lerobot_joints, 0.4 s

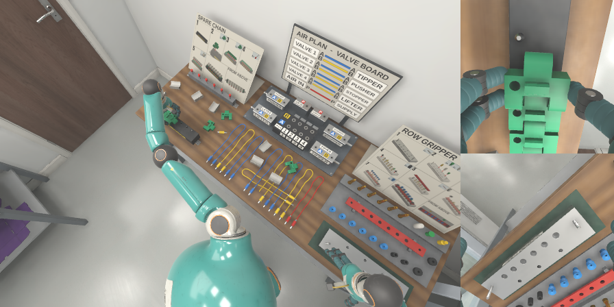R joints 126 39 -56 103 112 -108 8, 372 11 1088, 0 0 -100, 0 100 0, 126, tips 0 -75 146, 12 74 147, -12 74 147. L joints -54 61 82 40 -95 101 133, -147 799 937, 4 -3 -100, -76 -65 -1, 49, tips 0 33 145, 12 -33 147, -12 -34 146. Torso joints 406. Base. Camera 95 172 1905, 1 36 -93, 98 -18 -6
{"right_j1.pos": 126.2, "right_j2.pos": 39.2, "right_j3.pos": -55.5, "right_j4.pos": 102.8, "right_j5.pos": 112.2, "right_j6.pos": -108.3, "right_j7.pos": 8.2, "right_grip.pos": 100, "right_thumb_x.pos": 0.0, "right_thumb_y.pos": -74.9, "right_thumb_z.pos": 145.6, "right_index_x.pos": 11.5, "right_index_y.pos": 73.6, "right_index_z.pos": 146.7, "right_middle_x.pos": -11.5, "right_middle_y.pos": 73.6, "right_middle_z.pos": 146.7, "left_j1.pos": -53.5, "left_j2.pos": 60.9, "left_j3.pos": 81.7, "left_j4.pos": 40.1, "left_j5.pos": -94.7, "left_j6.pos": 101.0, "left_j7.pos": 132.7, "left_grip.pos": 39, "left_thumb_x.pos": 0.0, "left_thumb_y.pos": 33.0, "left_thumb_z.pos": 145.0, "left_index_x.pos": 11.5, "left_index_y.pos": -33.5, "left_index_z.pos": 146.7, "left_middle_x.pos": -11.5, "left_middle_y.pos": -33.6, "left_middle_z.pos": 146.5, "t1.pos": 406.0, "forward.pos": 0.0, "left.pos": 0.0, "turn_left.pos": 0.0}

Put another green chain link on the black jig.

{"right_j1.pos": 126.2, "right_j2.pos": 39.2, "right_j3.pos": -55.5, "right_j4.pos": 102.8, "right_j5.pos": 112.2, "right_j6.pos": -108.3, "right_j7.pos": 8.2, "right_grip.pos": 100, "right_thumb_x.pos": 0.0, "right_thumb_y.pos": -74.9, "right_thumb_z.pos": 145.6, "right_index_x.pos": 11.5, "right_index_y.pos": 73.6, "right_index_z.pos": 146.8, "right_middle_x.pos": -11.5, "right_middle_y.pos": 73.6, "right_middle_z.pos": 146.8, "left_j1.pos": -52.1, "left_j2.pos": 59.9, "left_j3.pos": 80.2, "left_j4.pos": 41.2, "left_j5.pos": -95.0, "left_j6.pos": 99.7, "left_j7.pos": 133.2, "left_grip.pos": 28, "left_thumb_x.pos": 0.0, "left_thumb_y.pos": 3.4, "left_thumb_z.pos": 134.7, "left_index_x.pos": 11.5, "left_index_y.pos": -8.6, "left_index_z.pos": 139.8, "left_middle_x.pos": -11.5, "left_middle_y.pos": -9.0, "left_middle_z.pos": 139.9, "t1.pos": 406.0, "forward.pos": 0.1, "left.pos": -0.1, "turn_left.pos": 0.0}
